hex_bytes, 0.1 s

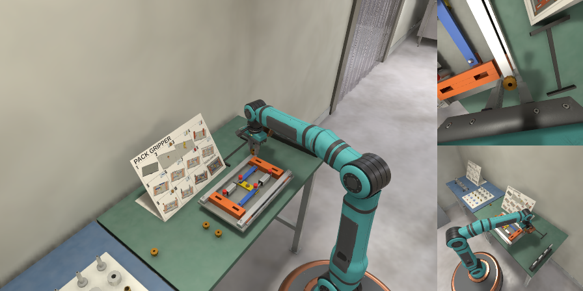R 145 1023 1214, 0 100 0, -65 0 76, 27. Base. Camera 1130, -1 63 77, 100 2 0

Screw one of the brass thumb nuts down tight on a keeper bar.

8088028027FD7FFABACE0800800800
